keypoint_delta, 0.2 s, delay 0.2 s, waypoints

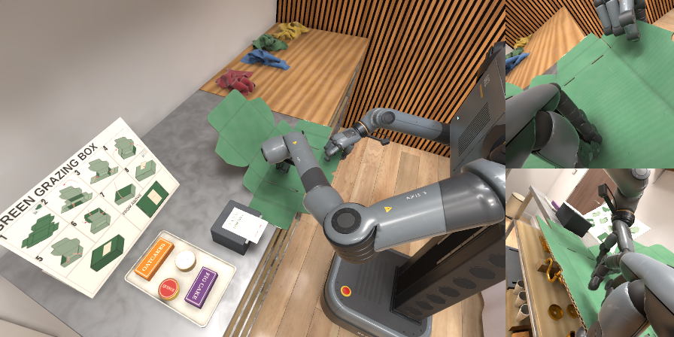R 301 734 696, -36 92 -14, -85 -39 -36, 31, tips 18 14 109, 27 78 109, 6 44 75, -13 40 67. L 116 736 649, 0 100 1, -37 1 -93, 0, tips 15 -40 121, 24 -49 124, 6 -50 124, -13 -52 121. Base. Camera 1555, 0 75 67, 100 1 0

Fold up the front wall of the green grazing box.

R452457516513501507519511509t499501500i500500500m500500500r500500499 L502508497500500498500500498t500497499i500500499m500501499r499499500 B500500500
